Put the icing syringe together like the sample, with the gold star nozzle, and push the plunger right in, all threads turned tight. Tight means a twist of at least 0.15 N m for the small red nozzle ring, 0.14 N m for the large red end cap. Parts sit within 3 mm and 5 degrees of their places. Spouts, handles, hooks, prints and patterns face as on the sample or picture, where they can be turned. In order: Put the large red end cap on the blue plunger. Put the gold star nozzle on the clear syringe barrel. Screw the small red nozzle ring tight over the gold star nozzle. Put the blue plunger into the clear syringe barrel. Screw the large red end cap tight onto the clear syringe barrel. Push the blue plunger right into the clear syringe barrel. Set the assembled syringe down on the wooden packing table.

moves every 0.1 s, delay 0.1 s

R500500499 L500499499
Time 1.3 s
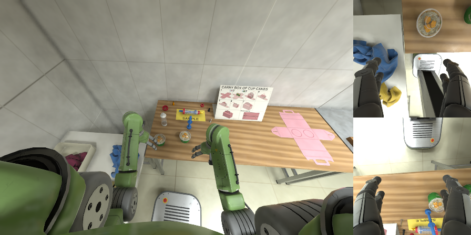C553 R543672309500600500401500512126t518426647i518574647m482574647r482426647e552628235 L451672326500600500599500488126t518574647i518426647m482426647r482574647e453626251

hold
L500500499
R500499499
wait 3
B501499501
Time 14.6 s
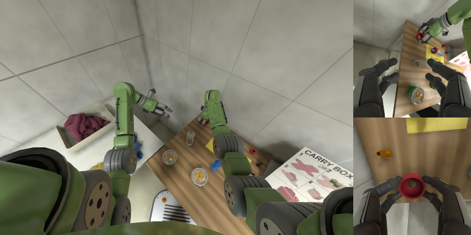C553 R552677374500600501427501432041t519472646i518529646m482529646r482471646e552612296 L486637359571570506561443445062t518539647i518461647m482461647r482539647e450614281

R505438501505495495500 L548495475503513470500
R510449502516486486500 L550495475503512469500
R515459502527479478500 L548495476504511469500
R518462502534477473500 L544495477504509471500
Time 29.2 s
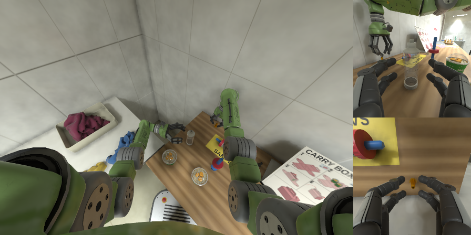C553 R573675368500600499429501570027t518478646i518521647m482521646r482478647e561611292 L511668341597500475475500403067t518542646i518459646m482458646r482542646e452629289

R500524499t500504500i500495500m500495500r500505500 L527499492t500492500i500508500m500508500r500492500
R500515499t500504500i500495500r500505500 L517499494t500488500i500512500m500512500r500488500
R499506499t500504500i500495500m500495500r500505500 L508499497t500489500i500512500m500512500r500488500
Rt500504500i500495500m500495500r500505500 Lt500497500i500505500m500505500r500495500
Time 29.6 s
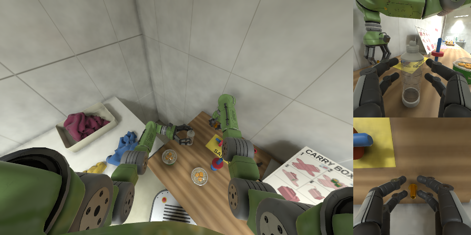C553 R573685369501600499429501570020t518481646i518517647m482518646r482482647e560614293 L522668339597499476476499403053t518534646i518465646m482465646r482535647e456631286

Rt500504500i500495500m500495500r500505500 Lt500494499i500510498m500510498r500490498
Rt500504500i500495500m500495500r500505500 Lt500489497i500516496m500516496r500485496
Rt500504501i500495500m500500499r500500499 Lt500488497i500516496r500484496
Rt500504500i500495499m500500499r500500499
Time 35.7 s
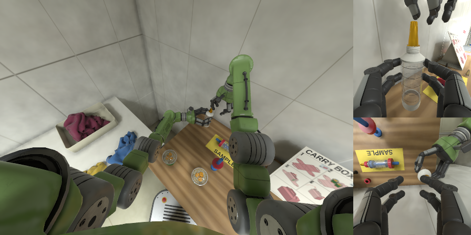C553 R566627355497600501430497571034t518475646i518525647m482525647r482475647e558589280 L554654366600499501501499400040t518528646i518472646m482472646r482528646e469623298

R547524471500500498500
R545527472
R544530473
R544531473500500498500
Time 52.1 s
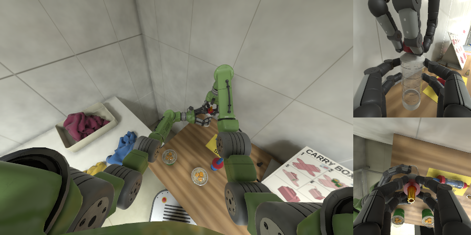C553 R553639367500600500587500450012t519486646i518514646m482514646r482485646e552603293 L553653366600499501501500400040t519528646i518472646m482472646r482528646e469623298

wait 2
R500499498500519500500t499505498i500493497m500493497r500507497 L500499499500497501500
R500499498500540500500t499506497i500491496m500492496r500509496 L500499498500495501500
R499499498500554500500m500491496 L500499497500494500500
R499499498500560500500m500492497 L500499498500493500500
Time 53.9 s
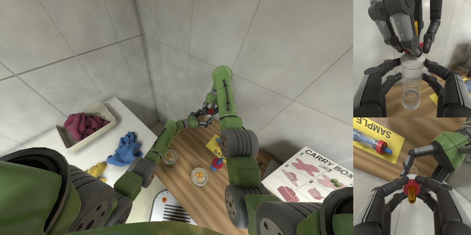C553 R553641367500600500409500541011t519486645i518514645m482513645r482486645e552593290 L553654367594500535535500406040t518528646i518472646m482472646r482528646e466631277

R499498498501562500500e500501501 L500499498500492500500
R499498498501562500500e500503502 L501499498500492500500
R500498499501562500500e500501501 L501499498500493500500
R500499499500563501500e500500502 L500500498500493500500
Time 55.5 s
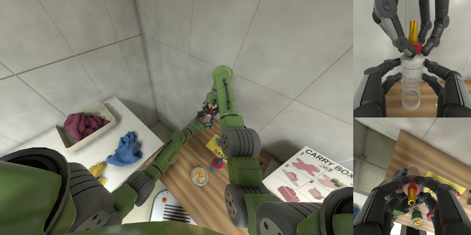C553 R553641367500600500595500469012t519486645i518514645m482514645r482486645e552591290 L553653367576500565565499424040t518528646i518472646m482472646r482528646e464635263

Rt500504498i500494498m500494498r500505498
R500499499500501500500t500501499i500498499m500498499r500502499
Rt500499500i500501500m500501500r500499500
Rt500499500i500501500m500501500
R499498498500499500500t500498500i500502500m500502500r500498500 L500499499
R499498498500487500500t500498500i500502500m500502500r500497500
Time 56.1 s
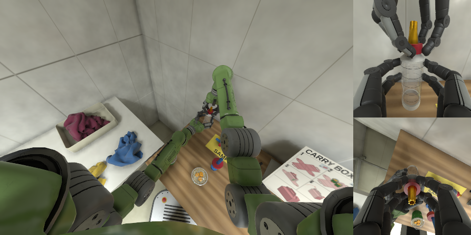C553 R553641367500600500595500469015t519485645i518516646m482516646r482485645e552591290 L553653367576500565565499424040t518528646i518472646m482472646r482528646e464635263

R500499498500472500500t500495500i500505500m500505500r500494500
R500500499500462500500t500494500i500506500m500505500r500494500
R500500499500458500500t499501501i500499501m500499501r500501501e500512503 Le501499501
R499499499500459500500t499502501r500502501
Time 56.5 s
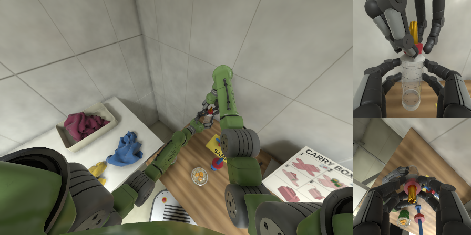C553 R553640367500600500600500502025t519480646i518521646m482520646r482480645e552592291 L554653367576500565565499424040t518528646i518472646m482472646r482528646e464635263

R499499499500465500500t500503501r500503501
R500499499500478500500t500504500i500495500m500495500r500504500
Rt500502499i500497499m500497499r500503499
Rt500504498i500492497m500493497r500507497
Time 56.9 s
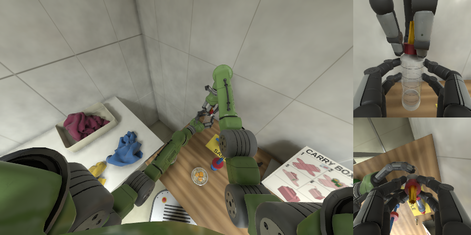C553 R553640367500600500587500549017t518484646i518517647m482516647r482483646e552595291 L554653367576500565565499424040t518528646i518472646m482472646r482528646e464634263

R499499498500503500500t500505498i500491497m500492497r500508497
R499499499500515500500i500492497
R499499499501528500500r500506498
R499499499501538500500m500493497
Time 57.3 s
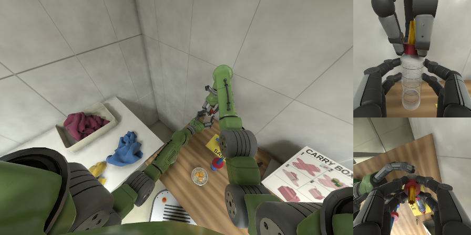C553 R553640367500600500591500542014t518485645i518515646m482514646r482486645e552595291 L553653367576500565565499424040t518528646i518472646m482472646r482528646e464635263

R500499498500542500500t500505498m500491497e500493500
R500498499500541500500i500493497m500490496r500505498
R499498499500536500500t500506498m500489496r500506498
R499499499500523500500m500490496 Li501531488m501531489
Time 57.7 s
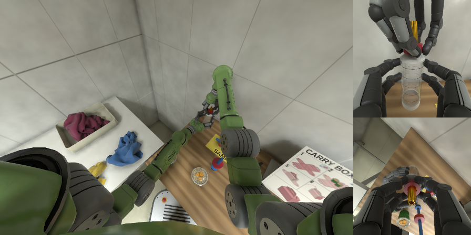C553 R553640367500600500599500488011t519485645i518512645m482514645r482488645e552592291 L554653367576500564564499424040t518528646i518471646m482471646r482528645e464634264

Rt500508497i500493498m500489496r500506498
hold
Rm500488496r500507498 Lt500481494m500532488r500473491
R500498498 L500499499
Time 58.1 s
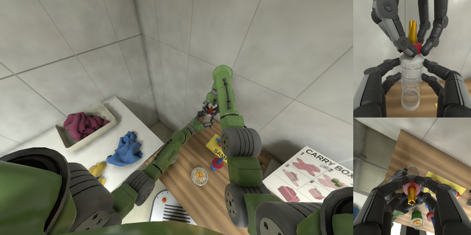C553 R553640367500600500595500470010t519486645i518512645m482513645r482488645e552590290 L554653366577500564564499423040t518527645i518471647m482470647r482527645e464634264

R500494498t500508497i500492497e499497501 L500495499e501499499
R499488499e499492501 L500489499i500533487e501493499
R499480499e500485502 L499481500e500487499
R499479499e500482501 L499480500e500484499
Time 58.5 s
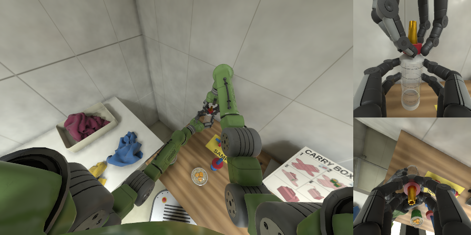C553 R553639367500600500595500470010t519486645i518512645m482513646r482489645e552591290 L554652366577500564564499423040t518527645i518471647m482470647r482527645e464635263

R499480499e500481501 L499480499e501484499
R500482498e500482501 L500483499e501484500
R500481499e500482501 L500483500e501484500
R500482499500503500500e500483501 L500483500e501484500
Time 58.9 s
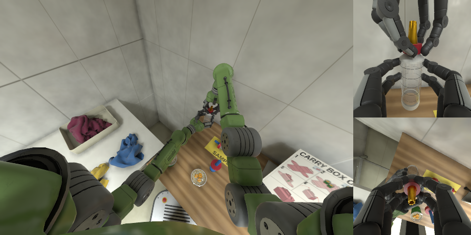C553 R553638367500600500595500470010t519486645i518512645m482513646r482489645e552591290 L554651366577500564564499423040t518527645i518471647m482470647r482527645e464635263

R499481499e500482501 L500483500e501484500
R499481499e500482501 L499482499e501484499
R499481498t499508497m500487495r500508497e500482501 L499483499e500484499
R499482498e500483500 L500483499e501484500
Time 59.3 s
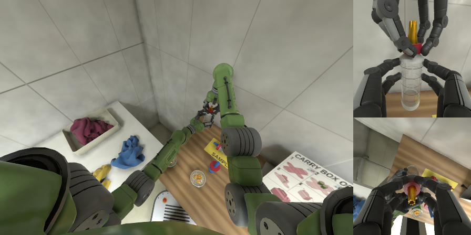C553 R553638367500600500595500469010t519486645i518512645m482513646r482489645e552591290 L554651366577500564564499423040t518527645i518471647m482470647r482527645e464635263

R500482499e500482501 L500483499e501484500
R500482499e500482501 L500483500e501484500
R499482499e500483501 L500483500e501485500
R499483499e500484501 L499485499e501486499
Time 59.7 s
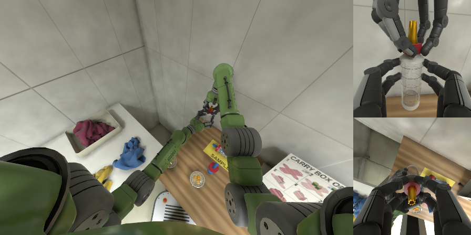C553 R553638367500600500595500469010t518486646i518512645m482513646r482489645e552591290 L554651366577500564564499423040t518527645i518471647m482470647r482527645e464635263

R499485498e500486500 L499487499e501486500
R499490498e500489500 L499492499e502489501
Le501496500
L500500500m500532487r500474492
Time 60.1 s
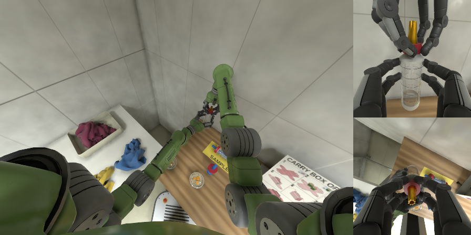C553 R553639367500600500595500469010t518486646i518512645m482513646r482489645e552590290 L554652366577500564564499423040t518527645i518471647m482470647r482527645e464634264

Re500499501 Le501501500
hold
R500499499i500493498m500488495r500507497
Rt500503499i500497499m500494498r500503499
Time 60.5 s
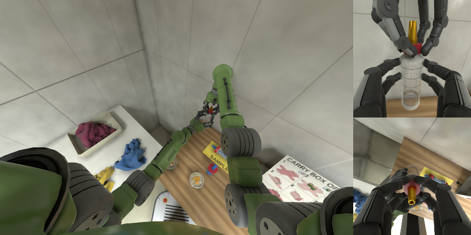C553 R553640367500600500595500469010t518486646i518512645m482513646r482489645e552590290 L554652366577500564564499423040t518527645i518471647m482471647r482527645e464634263

Rt500499500i500501500m500501500r500499500
R499498498t500499500
Rt500498500i500502500m500501500r500498500
R499492498t500498500i500503500m500501500r500497500e500501502 L499499499
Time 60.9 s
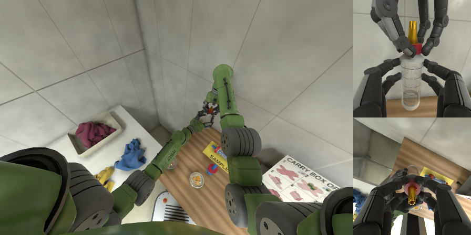C553 R553639367500600500595500469013t519484646i518513646m482516646r482488645e552590290 L554652366577500564564499423040t518527645i518471646m482471646r482527645e464634263

R500483498t500496500i500505500m500503500r500495500e500496503
R500473498t500494500i500511500m500507499r500490500e500487504
R499467498t500494500i500510500r500491500 Li500530488m500529489r500472491
R499476491500498500500i500506501m500505500r500494501 L500498499500499500500
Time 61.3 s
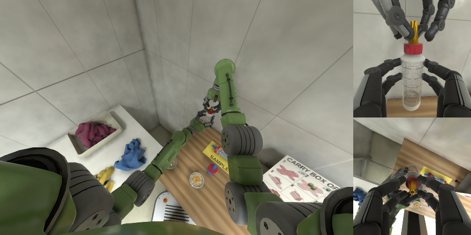C553 R553632366500600500595500468025t519479646i518520646m482521646r482480646e552589291 L554653366576500565565499424040t518529646i518473646m482472645r482528646e464634263

R499490482500495500500t500498501
R499509469500486500500e500521476 L496501499504501506500
R499521459500476500500e500534467 L492504498511504514500
R500530452499468500500e500538460 L486508498520509524500
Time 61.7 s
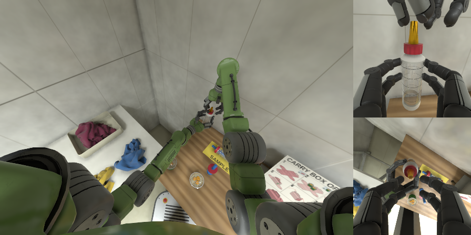C553 R553630358500600501598500481032t519476647i518524647m482524646r482476647e552588285 L553653366577502564564506423040t518529646i518473646m482472646r482529646e464634263

R499534450499464499500 L481512498528513533500
R499537449499462499500 L479516498534516537500
R499537449499461500500 L480519496536519537500
R499538449499461500500 L483521494537521535500
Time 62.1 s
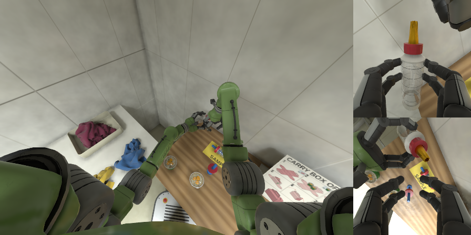C553 R553644338501600501595499532032t519476647i518524647m482524646r482476647e552604267 L546659366584515552533562429040t518529646i518473646m482472645r482529646e462632265

R499538450499461500500 L487520491537523533500
R499537449498461500500 L490522488538525530500
R499537449498462500500 L493521486538528528500
R499536451499466500500 L495521485538530525500r500471490
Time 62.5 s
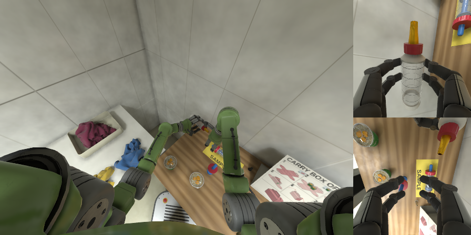C553 R552659318500600501564499577032t519476647i518524647m482524646r482476647e551618246 L540669361588532535477593472040t518529646i518473646m482472645r482529646e460633268

R499533454499472500500 L497520485539532523500e503498513
R500526463499481500500 L498521484539533520500
R500518474499491500500 L499521483538535518500
R500510486500497500500 L500520483538537515500
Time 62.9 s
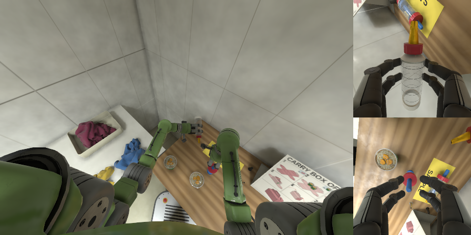C553 R552671300500600501533499595032t519476647i518524647m482524646r482476647e551628225 L539679354587547513453573549040t518529646i518473646m482472645r482529646e462634274

L501521483537539513500
L501521484536540510500
L501519484535540507500
L501516485528535505500
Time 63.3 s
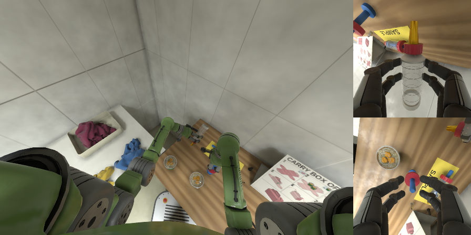C553 R552673299500600501532499595032t519476647i518524647m482524646r482476647e551628223 L539687347582557495482535592040t518529646i518473646m482472645r482529646e464634279

L501512488520526503500
L500506493512515501500
L499501497505506500500
L499499499
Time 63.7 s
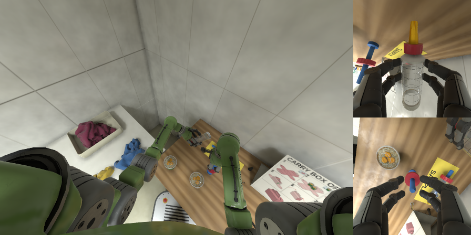C553 R552673299500600501532499595032t519476647i518524647m482524646r482476647e551628223 L540692343576563484513509599040t518529646i518473646m482472645r482529646e466634282

L500499500500500500500
hold
hold
hold
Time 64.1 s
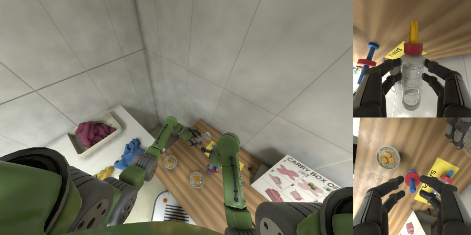C553 R552673299500600501532499595032t519476647i518524647m482524646r482476647e551628223 L540692343576563484513509599040t518529646i518473646m482472645r482529646e466634283

hold
R501507498e500498499 Le501492502
R503515498499500499500e499502498 Le501491502
R504525499
R503532499
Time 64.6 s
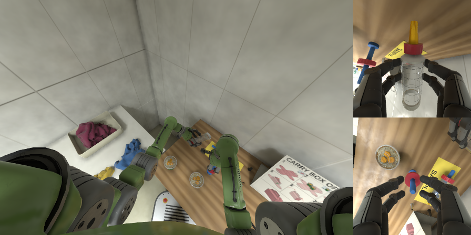C553 R553677299500600500532500595032t519476647i518524647m482524646r482476647e551630223 L540693343576563484513509599040t518529646i518473646m482472645r482529646e466633283

R501530499
R500524499t500504500i500497500m500498500r500503500
R499517499t500506500i500495500m500496500r500505500
R500511498t500506500i500495500m500496500r500505500
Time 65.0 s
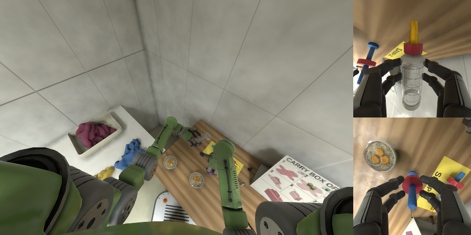C553 R554689298501600499532501595031t519477647i518524647m482524646r482477647e551634222 L540694343576563484513509599040t518529646i518473646m482472645r482529646e466633283

R499505498t500506500i500495500m500496500r500505500
Rt500506500i500495500m500496500r500505500
Rt500506500i500495500m500496500r500505500
Rt500506500i500495500m500496500r500505500 L499499499
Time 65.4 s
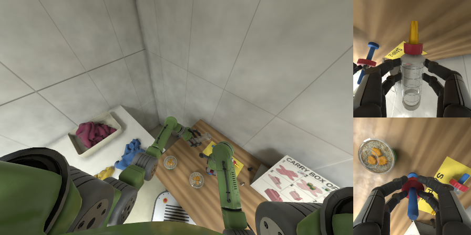C553 R553692298501600500532500595016t519485647i518517647m482519646r482483647e551634222 L540694343576563484513509599040t518529646i518473646m482472645r482529646e466633283

R500500500t500506500i500495500m500496500r500505500
Rt500506500i500495500m500501500r500501500
Rt500505500i500495500m500501500
Ri500495500
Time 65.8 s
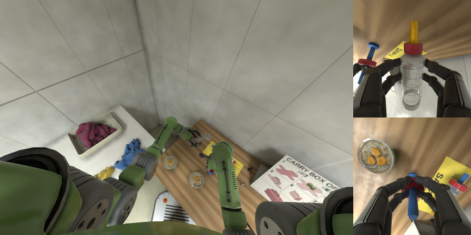C553 R554692299501600500532500595003t519493647i518512647m482517647r482486647e551634222 L540693343576563484513509599040t518529646i518473646m482472645r482529646e466633283

Ri500495500
Rt500503499i500497499m500498499r500503499
Rt500507497i500492496m500491497r500510497
Rt500505497i500495497m500494498r500506498 Lt501479493i499529489m499528490r499470489
Rt500504498
Rm500495499r500505498
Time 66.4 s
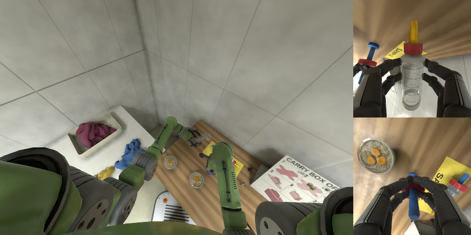C553 R554693299501600500532500595000t519496647i518508647m482517646r482487647e551635222 L540693343576563484513509599040t519529646i518473646m482472645r482529646e466633283

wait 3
R499491500t500503498i500496498 L492496501499503500500
R499482504500498501500 L484493504499507500500
R500478517501493503500 L474489508498511501500
R500479532502486506500 L469488508497514501500
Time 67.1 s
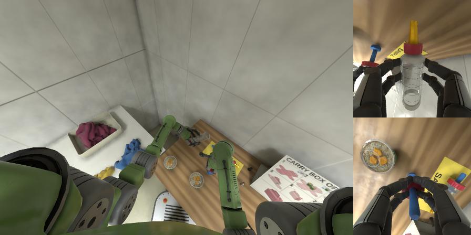C553 R553689300500600500531500595000t519496646i518509646m482517647r482487647e551634223 L536692344575563480517510598040t519529646i518473646m482472645r482529646e466632286

R501482547504476510500 L473489508497513500500
R503483556507467514500 L480493506498509500500
R506481558510462515500 L489496502499505500500
R508477555513462515500
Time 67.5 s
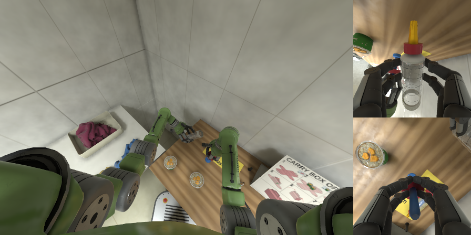C553 R554681320483598504493495600000t519496646i518509646m482517647r482487647e553633246 L525688347571562466534513593040t519529646i518473646m482472645r482529646e465625297

R510472551515463514500t500502499e518494553 Le500498502
R513466547518463513500m500495498e522490550 Le501497502
R515458536520465513500e523484540 L500499498
R515451524521467512500e522479530 Le501499503
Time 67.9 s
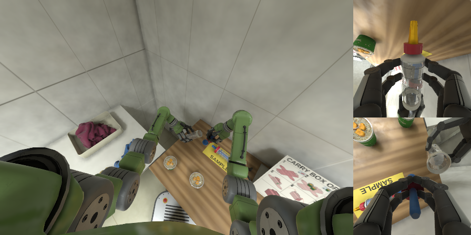C553 R557670339463592508451473583000t519496646i518509646m482517647r482487647e559630262 L525688347570562465535514593040t519529646i518473646m482472645r482529646e464625297

R511450503521469511500e517480512
R505453485521472510500i500497498e509478494 Le501503502
R496465474517480508500
R489478472511488505500
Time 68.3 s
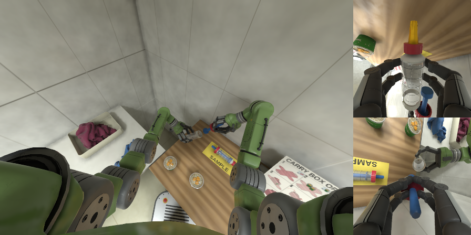C553 R561652343443581513429444542000t519496646i518508646m482517647r482487647e566623267 L525689346570562465535514593040t519529646i518473646m482472645r482529646e464626296

R485493481505494503500 L499498498500500500500
R486504492
R490507498
R496503500i500496499
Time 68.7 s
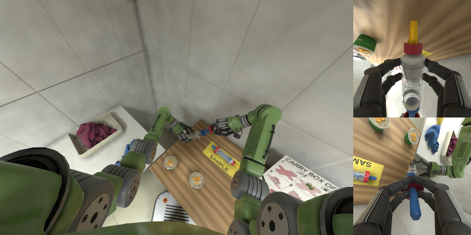C553 R557647337438577515428437527000t519496646i518509646m482517647r482487646e564622261 L525689347570562465535514593040t519529646i518473646m482472645r482529646e465627298

R499500499500500500500
hold
hold
hold
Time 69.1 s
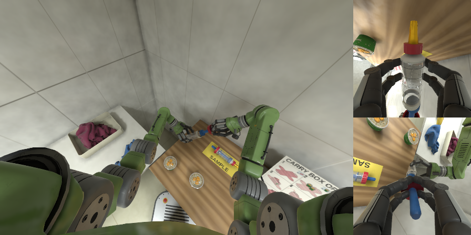C553 R556648336438577514428437527000t519496646i518509646m482517647r482487646e563623260 L525689346570562464535514593040t519529646i518473646m482472645r482529646e464627296

Re500484499
Re500484499
L499500500
hold
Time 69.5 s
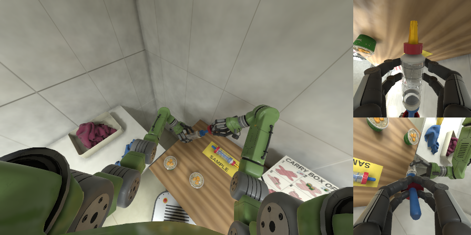C553 R556648336438577514428436527000t519496646i518509646m482517647r482487646e563622260 L525689347570562464535514593040t519529646i518473646m482472645r482529646e464627297

hold
Re500488500 L499499499
Re500488500
Re500491501
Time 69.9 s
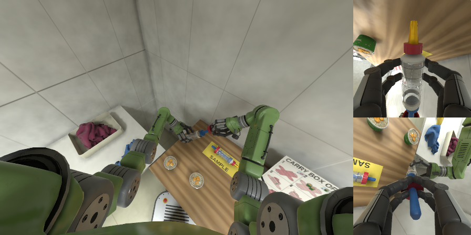C553 R556648336438577514428437527000t519496646i518509646m482517647r482487646e563621260 L525689347570562464535514593040t519529646i518473646m482472645r482529646e464627297

Re500495501 Le500500502
hold
hold
hold
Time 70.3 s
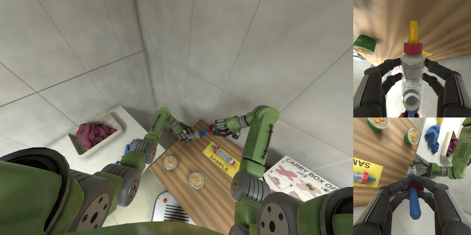C553 R556648336438577514428437527000t519496646i518509646m482517647r482487646e563619259 L525690347570562464535514593040t519529646i518473646m482472645r482529646e464627297

hold
hold
R500501499500499502500
R500502499500499504500
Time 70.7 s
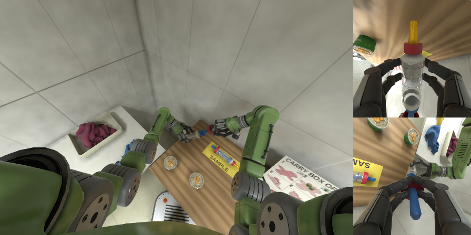C553 R556648336438577514428436527000t519496646i518509646m482517647r482487646e563619260 L525689347570562464535514593040t519529646i518473646m482472645r482529646e464627297

R500503499500499505500
R499504499500499504500 Lt499479493m501527491r501470489
R497505499
R495505499
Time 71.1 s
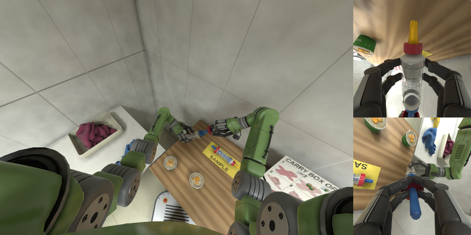C553 R556650336433573513431432526000t519496646i518509646m482517647r482487646e564619260 L525690347570562464535514593040t519529646i518473646m482472645r482529646e464627297

R493505500
R492507500
R492508500 L500498499500500500500
R493508500
